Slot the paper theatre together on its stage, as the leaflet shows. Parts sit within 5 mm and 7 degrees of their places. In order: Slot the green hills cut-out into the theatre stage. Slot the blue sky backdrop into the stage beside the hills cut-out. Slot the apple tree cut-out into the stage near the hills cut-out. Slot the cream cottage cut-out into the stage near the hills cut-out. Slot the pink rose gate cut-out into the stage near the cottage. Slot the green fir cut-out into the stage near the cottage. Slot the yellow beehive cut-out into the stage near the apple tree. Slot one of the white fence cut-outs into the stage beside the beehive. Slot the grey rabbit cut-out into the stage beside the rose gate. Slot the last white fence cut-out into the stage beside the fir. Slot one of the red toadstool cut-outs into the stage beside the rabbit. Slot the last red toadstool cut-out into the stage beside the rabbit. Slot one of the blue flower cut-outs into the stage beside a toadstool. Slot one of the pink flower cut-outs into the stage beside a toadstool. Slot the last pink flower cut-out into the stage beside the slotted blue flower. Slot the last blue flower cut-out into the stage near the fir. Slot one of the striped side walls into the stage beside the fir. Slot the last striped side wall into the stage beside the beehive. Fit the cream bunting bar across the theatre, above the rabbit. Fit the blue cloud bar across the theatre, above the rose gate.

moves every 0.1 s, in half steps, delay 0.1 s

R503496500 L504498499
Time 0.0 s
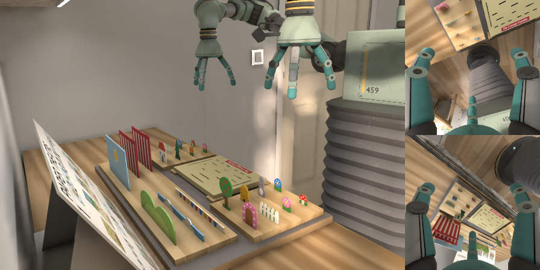C517 R505539537500600500561500421142t500418647i571541647m429541647e554478588 L551530432500600500439500579142t500582647i571459647m429459647e607481391

hold
R504498502500498500500
R505498504497496500500
R508500507497492500500
R509500508496488498500
R511502512495484496500
R510502513492482496500e500526517
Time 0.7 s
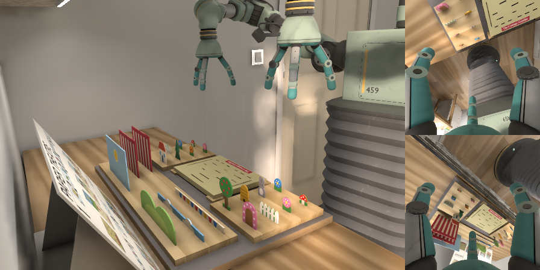C517 R505540538501600498566497425142t500418647i571541647m429541647e555479590 L551530432501600500439500579142t500582647i571459647m429459647e607481391

R511504514490478497500e501534522
R512506513489474498500e501536522
R514508512488470497500e503536520
R517510510486466498500e500542520
R518514507485462496500e497548520
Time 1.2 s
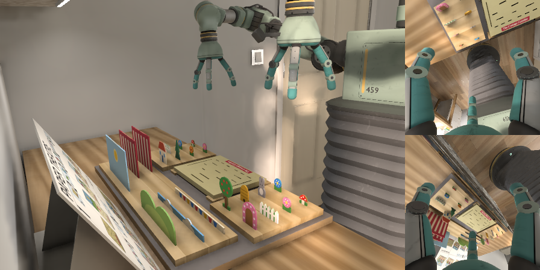C517 R507542541505599489580489441142t500418647i571541647m429541647e556488596 L551530432501600500439500579142t500582647i571459647m429459647e607481391

R517514502483456498500e496550518
R516516498480452497500e494552515
R516516491477448500500e488558511
R516516485476444501500e487562510
R516516478475440504500e478564501
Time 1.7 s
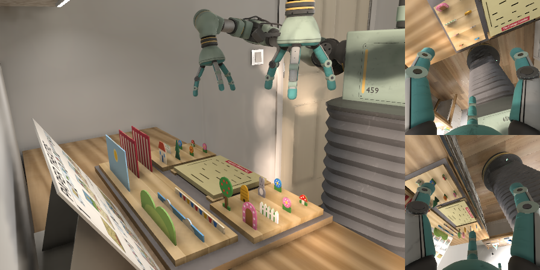C517 R511546540514596477596481477142t500418647i571541647m429541647e555501600 L551530432501600500439500579142t500582647i571459647m429459647e607481391

R517514470474436505500e474562495
R517512462472432509500e470562490
R515510456470428510500e465560483
R510508450468424514500e458558474
R507506442469422516500e454554465
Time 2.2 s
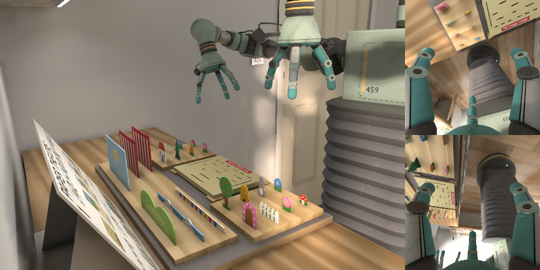C517 R514549532525591466593488535142t500418647i571541647m429541647e549514597 L551530432500600500439500579142t500582647i571459647m429459647e607481391

R504506435468420521500e449550458
R499504428468418524500e446540451 Le496498505
R497506422468416527500e443532443
R494502415467412529500e438522434
R493500410469410533500e439512428 L503496500
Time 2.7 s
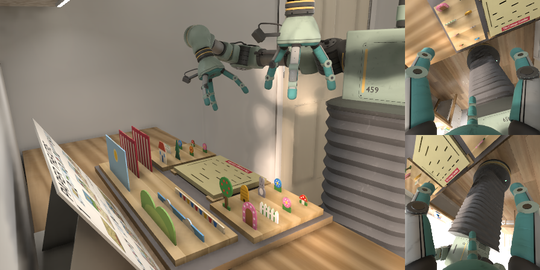C517 R514551515534586462551517584142t500418647i571541647m429541647e537523586 L551530432501600500439501579142t500582647i571459647m429459647e607481391

R491498412472414533500e443498427
R491494412476416535500e447488425
R491490414477416537500e450480420 Le497502502
R492486416480418537500e456472421 Le497502502
R493482420483418538500e463464423
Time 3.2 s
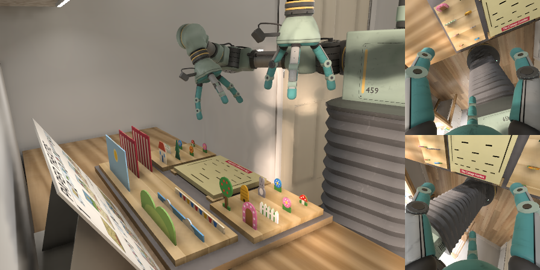C517 R511551494535589469477540589142t500418647i571541647m429541647e525520568 L551530432501600500439500579142t500582647i571459647m429459647e607480391

R495476426487420537500e469452426
R494472432489424536500e474446425
R495472439493428535500e481446432
R494468445495430534500e487446435
R494466452499434533500e492444439
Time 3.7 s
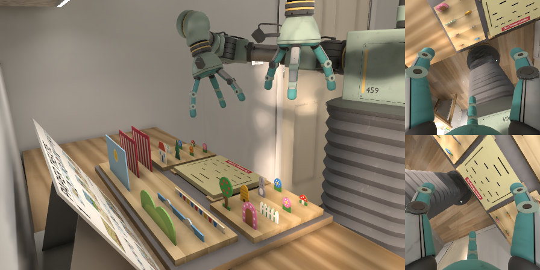C517 R508546478524595480420531551142t500418647i571541647m429541647e520507552 L551530432501600500439501579142t500582647i571459647m429459647e607480391

R492464459501438532500e498440444
R494464465503442530500e502440449
R493464470505448526500e505444454
R494466475506454525500e507448460
R492466479507458522500e510452463
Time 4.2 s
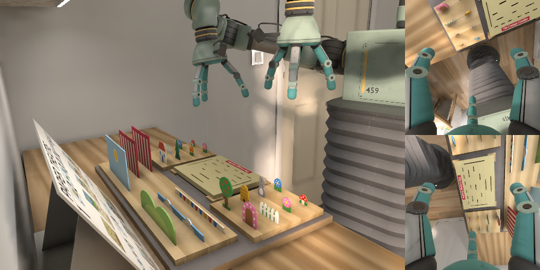C517 R505538469508599490401509507142t500418647i571541647m429541647e520494541 L551530432501600500439500579142t500582647i571459647m429459647e607481391

R492468483507464520500e511456467
R495470486508468517500e510462470
R494474489506474515500e509468476
R497478492507478512500
R498482494504484509500
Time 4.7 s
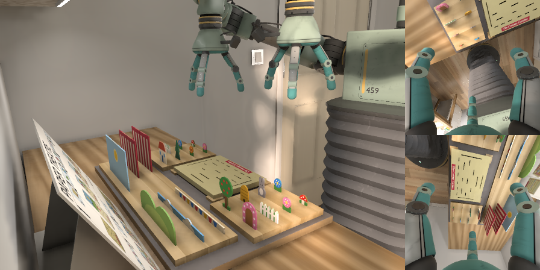C517 R503532466495600496402494479142t500418647i571541647m429541647e523484536 L551530432501600500439500579142t500582647i571459647m429459647e607480391

R500486497502490506500
hold
R504496499501498502500
hold
hold
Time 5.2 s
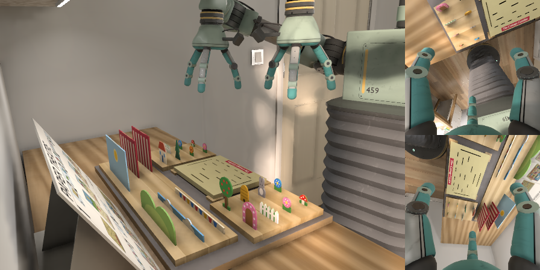C517 R502530466492600497404491473142t500418647i571541647m429541647e524483535 L551530432501600500439501579142t500582647i571459647m429459647e607481391

hold
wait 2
R504494499
R507494500
hold
hold
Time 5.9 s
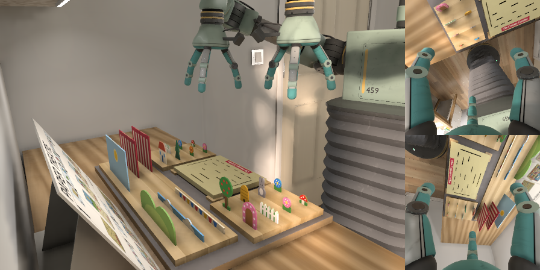C517 R503530465492600498404491473142t500418647i571541647m429541647e524483535 L551530432501600500439500579142t500582647i571459647m429459647e607481391

R503496500
hold
B501499500
B504493497
B509482493
B515470489
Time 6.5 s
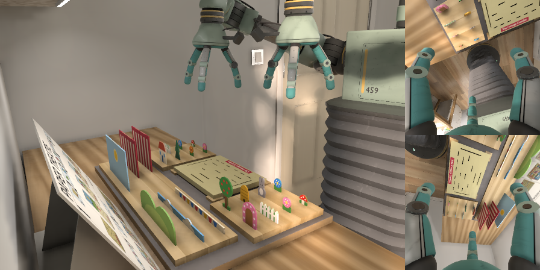C517 R501529467491600498404491474142t500418647i571541647m429541647e521483537 L548529433500600500439500580142t500582647i571459647m429459647e603481393

B520459485
B524451482
B527445480
B528443479
B527444480
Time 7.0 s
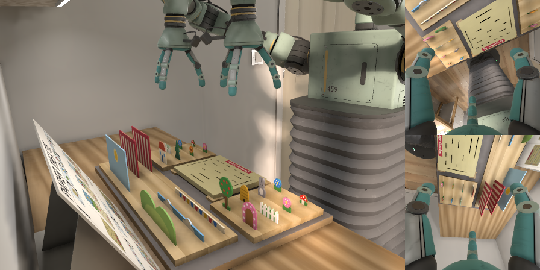C517 R471530492492600498402492480142t500418647i571541647m429541647e498483559 L516530455501600500445501583142t500582647i571459647m429459647e570481410

B525448481
B522455483
B518463486
B513474490
B507486495
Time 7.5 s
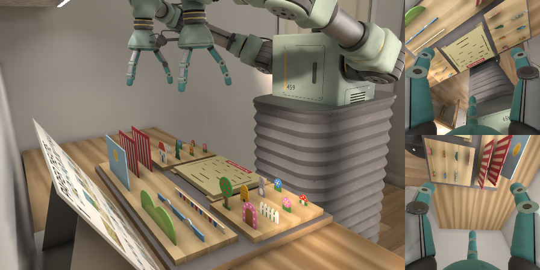C517 R449530514492600498401492486142t500418647i571541647m429541647e480482579 L492530474501600499450501587142t500582647i571459647m429459647e544480425

hold
hold
hold
hold
hold
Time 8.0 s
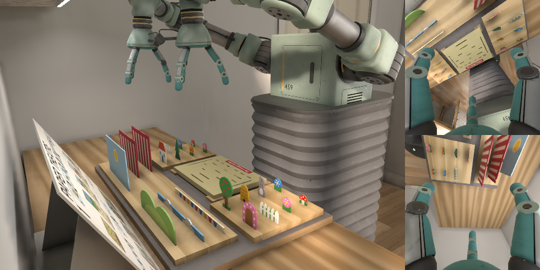C517 R450529513491600499401491486142t500418647i571541647m429541647e479483580 L493529474500600500450500587142t500582647i571459647m429459647e543480426

hold
hold
hold
hold
hold
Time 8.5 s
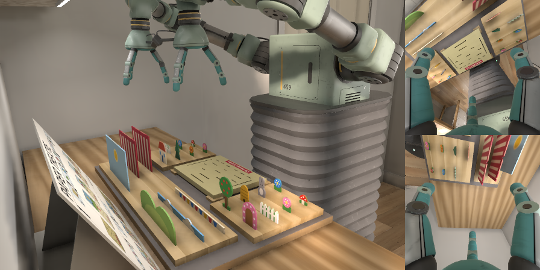C517 R449530514492600499401491486142t500418647i571541647m429541647e479483580 L492530474500600500450500587142t500582647i571459647m429459647e543481426

hold
hold
hold
hold
hold
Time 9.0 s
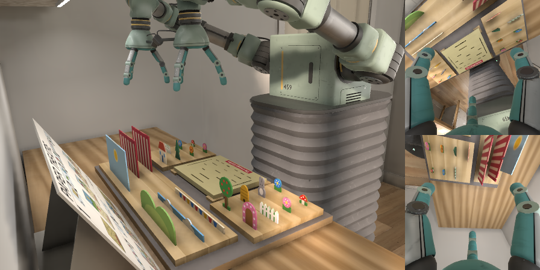C517 R449530514492600499401492486142t500418647i571541647m429541647e479483580 L492530475501600500450501587142t500582647i571459647m429459647e542481427

hold
R504496495t500503500i497498500m503498500 L502498493t500497500i497502500m503502500
R501496492t500512500i490494500m510494500 L502500489t500488500i490506500m510506500
R500498487i490494500m510494500 L498504481498502501500t500488500i490506500m510506500
R499498486t500510499i491495499m509495499 L498506477498506501500t500490500i490505500m510505500
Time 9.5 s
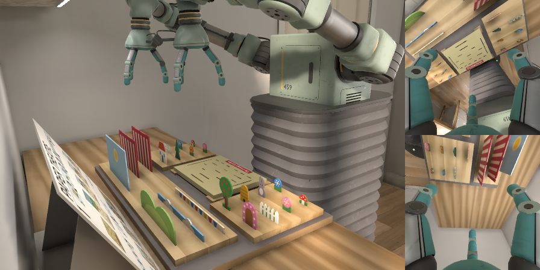C517 R449530513492600499401491486128t500428647i562536647m438536647e479482579 L492530473500600499450501587128t500572647i562464647m438464647e543481426

R498498481t500507499i491495499m509495499 L496510471498510501500t500493500i491505500m510505500
R497498480500498503500t500506500i490495500m510495500 L493514463499514498500t500495500i490506500m510506500
R497502472500496503500t500505500i489494500m511494500 L490520453499520498500t500495500i491506500m509506500
R494504469500496503500t500506500i489494500m511494500 L486524441497526500500t500494500i490506500m509506500
R494506462501494502500t500507500i490494500m510494500 L483528433496534501500t500493500i490506500m510506500
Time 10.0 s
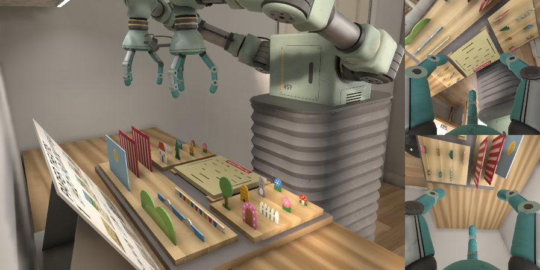C517 R447531508490600498402490484099t500438646i548528647m452528647e478483574 L489534463501600498463502593101t500562647i549472647m451472647e544483422

R492508456500492503500t500508500i490494500m510494500 L481530427494540499500t500492500i490505500m510506500
R490514450500490503500t500509500i490494500m510494500 L481530424494544499500t500492500i490506500m510506500
R488518447498490504500t500509500i490494500m510494500 L481530424494546499500t500491500i490506500m510506500
R487520442498488504500t500509500i490494500m510494500 L479530426493550500500t500491500i490506500m511506500
R487518442498486504500t500511500i490494500m510494500 L479530426493552500500t500491500i489506500m511506500
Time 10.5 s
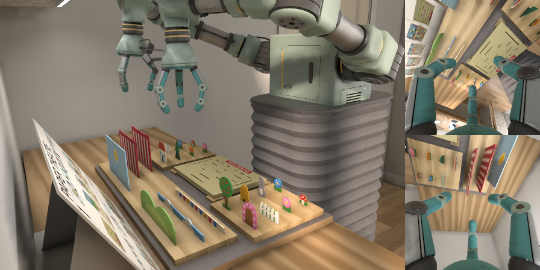C517 R443535494488599497404488476065t500453646i532518647m468518647e476484563 L483543444500600493502507600066t500548647i533481647m468482647e546486417

R487518442499486506500t500512500i490494500m510494500 L479530426491554502500t500488500i489506500m511506500
R487516442499486506500t500512500i490494500m510494500 L479530426492554503500t500488500i489506500m511506500
R487514442499486506500t500512500i490494500m510494500 L479530426492556503500t500487500i489506500m511506500
R487512442498486504500t500512500i491495500m509495500 L479530426492554503500t500487500i493504500m505503500
R487514442498486504500t500512500i495497500m505497500 L481530427492554503500t500487499i494503499m506503499
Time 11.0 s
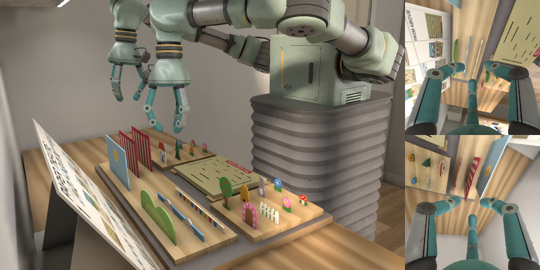C517 R440539482486599495407485466034t500470647i519511647m481511647e476487550 L477550427495599489541513590034t500531647i519489647m481489647e548490412

R488516444498486504500t500512500i496498500m504498500 L481532427495552504500t500487499i496502499m504502499
R489522446496486505500t500503499i494497498m506497498 L482536429495550504500t500493497i489507495m512507495
R489528448496486505500t500511494i482490490m518490490 L483540430495548504500t500498500i498501500m502501500
R490536453498488504500t500502500i498498499m502498499 L484544435495544506500t500496499i495503498m505503498
R492540459498490504500t500511497i490494495m510494495 L486550441496540505500t500486494i485508491m515509491
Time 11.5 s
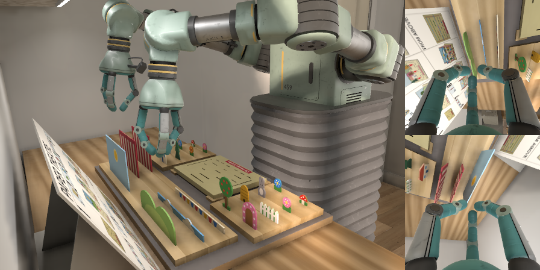C517 R436545469484598492412482456005t500484643i507504642m493504642e476492538 L472560410487599489573517566016t500520646i512493645m488493645e550497406

R494546469498490504500t500515493i485492489m515492489 L489558451496534505500t500499501i502499501m498499501
R498550477498492504500t500497502i505503503m495503503 L493566463498530504500t500496498i494504497m506504497
R499558488t500493504i509507505m491507505 L497576480498520504500t500506504i509494505m491494505
R502562496498498501500i509507505m491507505 L501582492
R501560502 L501574502498504501500
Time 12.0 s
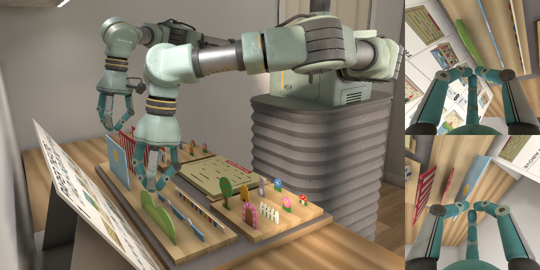C517 R435559463482598490415480451015t500483646i513507646m487507646e475501534 L470577402482598490585520549013t500516646i512493645m488493646e551509402

R502552503 L502558503i503498501m497498501
R502538503 L502540503
R504526502 L504526502
R504512502 L504512502
hold
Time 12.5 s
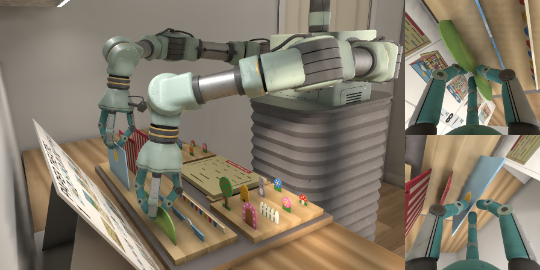C517 R435568463482598489415479451019t500483646i515509647m485509647e474506535 L470587402482598490585521549018t500517647i515492646m485492647e550515402

hold
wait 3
R501498504 L504494502
hold
hold
hold
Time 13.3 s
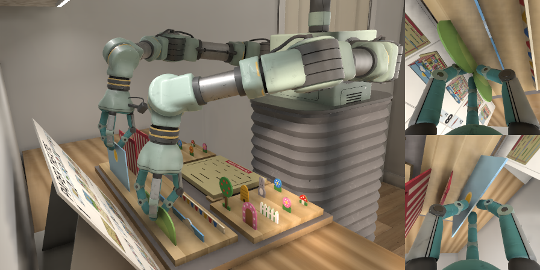C517 R435568464482598489415479451019t500483646i515509647m485509647e474506535 L470586402482598490585521549018t500517647i515492646m485492647e550514402

L504498505t500497500i497501500m503501500
L505500506t500495500i496502500m504502500
Lt500495500m504502500
Lt500495500i496503500m504503500
Lt500495500i496503500m504503500
Lt500495500i496503500m505503500
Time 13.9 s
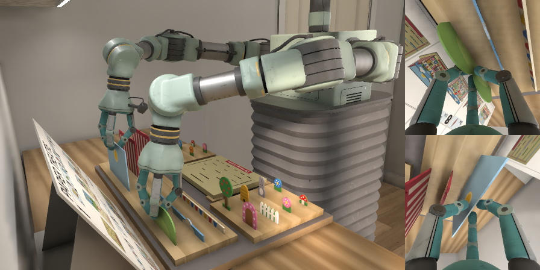C517 R435568464482598489415479451019t500483646i515509647m485509647e474506535 L470587403482598490585521549008t500512647i511494647m489494647e550515401

Lt500500499i495503500m505503500
Lt500501499i494504499m506504499
L501492502t500496498i496503497m504503497
L502484503t500489496i491506493m509506493
L502474503t500485493i486508489m515509489
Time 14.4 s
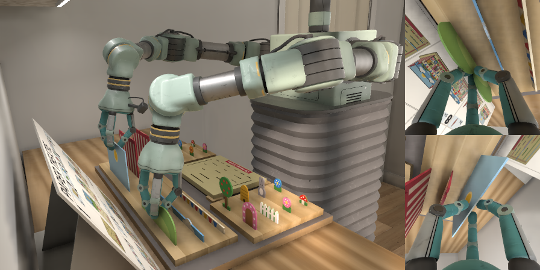C517 R435568464482598489415479451019t500483646i515509647m485509647e474506535 L470586403482598490585520549003t500511647i507496647m493496647e550514402

L504466502t500484492i484510489m516510488
L504458502
L504454505m515510489
L511458522502500499500
L521464542502500496500e500486503
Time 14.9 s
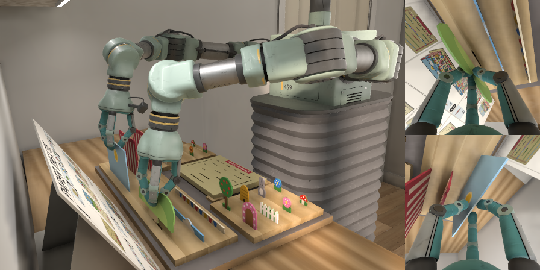C517 R435568464482598489415479451019t500483646i515509647m485509647e474506535 L471578404482598490585521549000t500509647i506495646m494495646e551508401

L534472569504500495500
L543480591504500492500
L546488603506500491500
L547496610506500488500
L547500610506500488500
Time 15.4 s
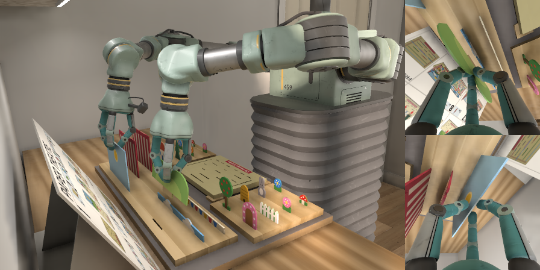C517 R435568464482598489415479451019t500483646i515509647m485509647e474506535 L479574422487599493586514549000t500509647i506495646m494495646e552504402

L546504608506500488500
L547504607507500490500
L547504607507500490500
L547504600507500490500
L544504589506500491500
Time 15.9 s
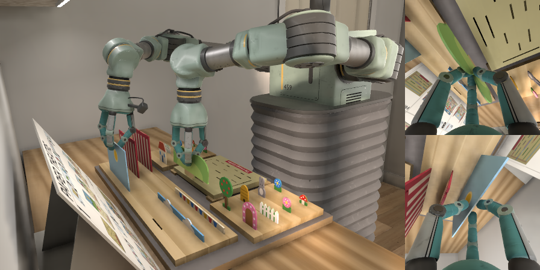C517 R435568464482598489415479451019t500483646i515509647m485509647e474506535 L490575448496600498587504550000t500509647i506495646m494495646e547504407

L534508569
L526512548502500496500
L514516525
L507516510
hold
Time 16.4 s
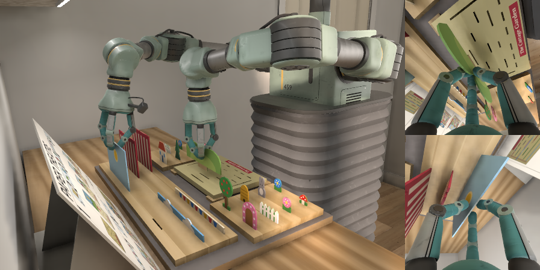C517 R435568464482598489415479451019t500483646i515509647m485509647e474506535 L496578461500600500587500550000t500509647i506495646m494495646e543506411

hold
L503498500
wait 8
L506502501
L506508501
L507510500
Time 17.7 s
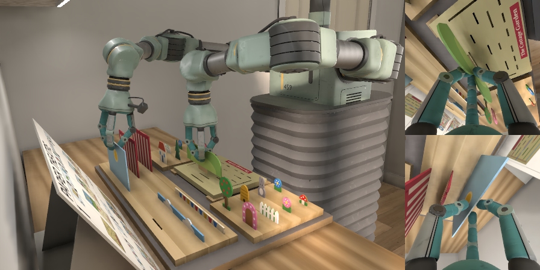C517 R435568464482598489415479451019t500483646i515509647m485509647e474506535 L496579461500600500587500550000t500509647i506495646m494495646e543507411

L506508501
L506506501
L503506500
L502506499
L502506499
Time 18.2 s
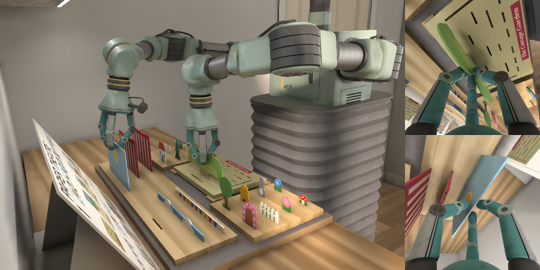C517 R435568464482598489415479451019t500483646i515509647m485509647e474506535 L496582461500600500587500550000t500509647i506495646m494495646e543508410

L502506499
L502506499
L503506500
L503510500
L504514499
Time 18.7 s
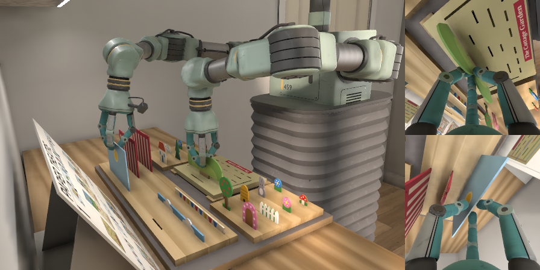C517 R435568464482598489415479451019t500483646i515509647m485509647e474506535 L496584461500600500587500550000t500509647i506495646m495495646e543509410

L504518499
L505516496
hold
hold
hold
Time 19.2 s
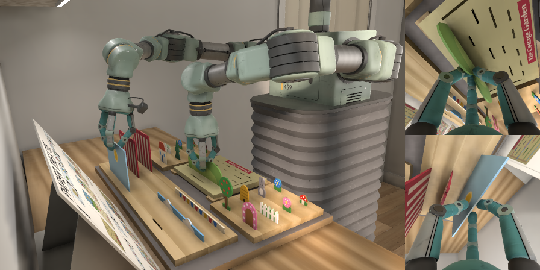C517 R435568463482598489415479451019t500483646i515509647m485509647e474506535 L496586461500600500587500550000t500509647i506495646m495495646e543511410

hold
R505498504t500504500i496497500m504497500 Lt500493496i492505495m508505495
R507500502 Lt500501500i499500500m501500500
Rt500504500i496497500m504497500 Lt500502500i501499500m499499500
R504498502t500504500i495498500m505498500 L502496499t500502500i502499500m498499500
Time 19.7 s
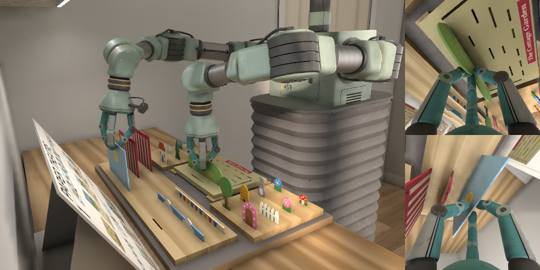C517 R435568464482598489415479451012t500486646i512507647m488507647e473506535 L496586461500600500587500550002t500511647i507495646m494495646e543511410

Rt500504500i495498500m505498500 Lt500503499i503499499m497499499
Rt500504500i495497500m505497500 Lt500504500i505498500m495498500
Rt500499500i495497499m505497499 L500488500m495498500
Rt500503498i495497497m505497497 L501478502t500502500i504499501
R504490502t500510494i488492491m512492491 L503462500
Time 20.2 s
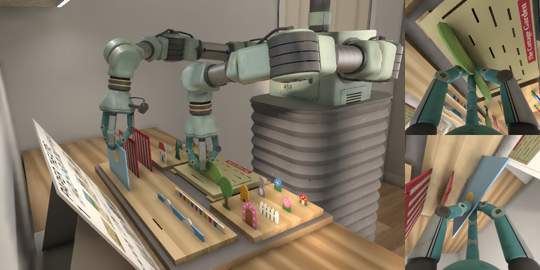C517 R435568464482598489415479451004t500488647i507505648m493505648e473506536 L496585460500600500587500550013t500515647i512492646m489492646e543510410

R504482502t500517491i481489485m519489485 L504452499
R503470500t500518490i480488484m520488484 L508444484e516476485
R504464499t500517491 L515444464m499500500e528472474
R505456496 L527448430e548470454
R510454493i481489486m519489486 L537456405e565476439
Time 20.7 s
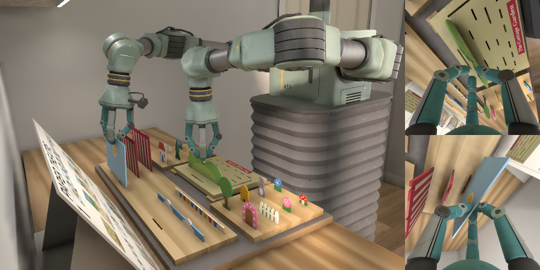C517 R435563464482598489415479452000t500490646i505503645m495503645e474502535 L497574456500600500587500550015t500516646i513493647m487492646e549502406

R523458470502500499500 L542466389e575482434
R539466446503500498500 L543476383
R560476423504500495500 L542480382
R573484413504500492500 L542482382
R587492413506500491500 L538480387
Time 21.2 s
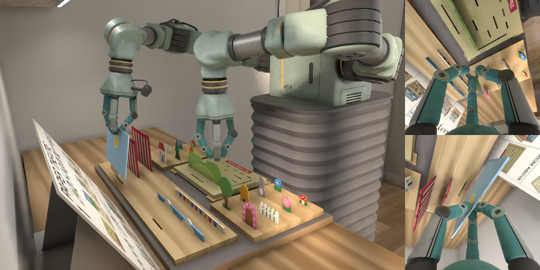C517 R443556453485598491415482451000t500490646i505503645m495503645e480498522 L507567430500600501587500550015t500516646i513493647m487492646e568499391

R597496425506500491500 L537482395
R609500452506500491500 L529484416
R615502484504500489500e508502484 L523488438
R614502522504500489500e486500518 L515490459
R607502553504500489500 L511492474
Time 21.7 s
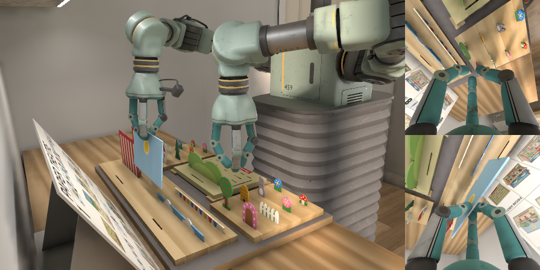C517 R468556440492600496414492450000t500490646i505503645m495504645e485498514 L514564408500600501587500550015t500516646i513493647m487492646e581497385

R595502571504500489500 L506496488
R585504577506500491500
R565506567
R543512551502500496500
R522516529
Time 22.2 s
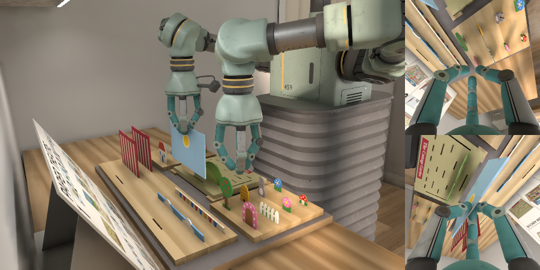C517 R487557455498600500413498450000t500490646i505503645m495504645e479497526 L515564405500600500587500550015t500516646i513493647m487492646e582497384

R508518514
R502510506500500497500
hold
hold
hold
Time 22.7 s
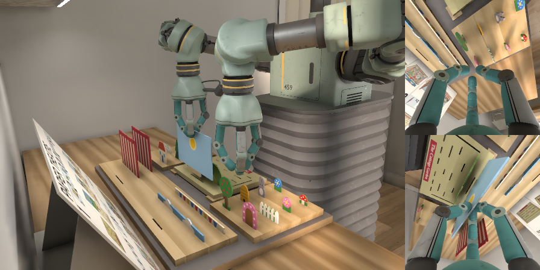C517 R489560457500600500413500450000t500490646i505503645m495504645e478498527 L515564405500600500587499550015t500516646i513493647m487492646e582497384

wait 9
R501498504 L500496503
hold
hold
R500498503 L501498504
hold
hold
R506502505
R510506507
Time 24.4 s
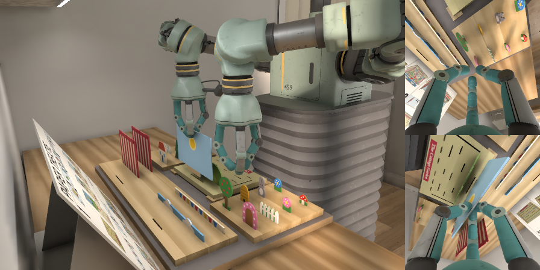C517 R489561458500600500413500450000t500490646i505503645m495504645e478499527 L515564405500600500587500550015t500516646i513493647m487492646e582497384

R510510507
R506508505
R504506505
R502504503
R502504503
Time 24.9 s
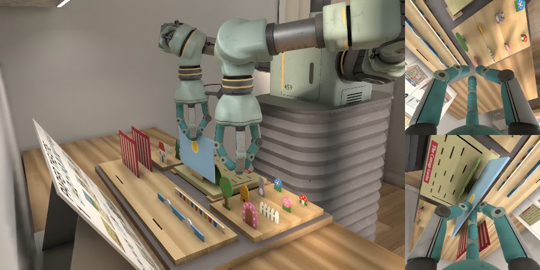C517 R490563458500600500413500450000t500490646i505503645m495504645e477500527 L515564405500600500587500550015t500516646i513493647m487492646e582497384

R500506503
R500506503
R501506504
R501508504
R502510503
